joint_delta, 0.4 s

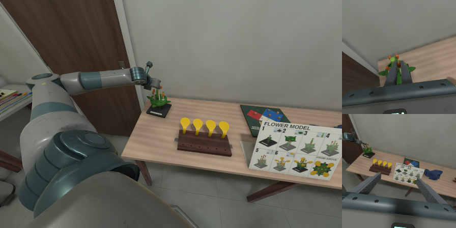R joints 30 100 35 123 -50 84 14, 352 -358 1480, 63 46 -62, 60 -80 2, 128. L joints 34 86 -38 121 -138 61 64, 605 572 1093, 72 24 -65, 32 -95 0, 13. Torso joints 785. Base. Head 39 44. Camera 116 52 1515, 56 45 -70, 63 -77 0

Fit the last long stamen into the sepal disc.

L488502493496477491517487 B500500500
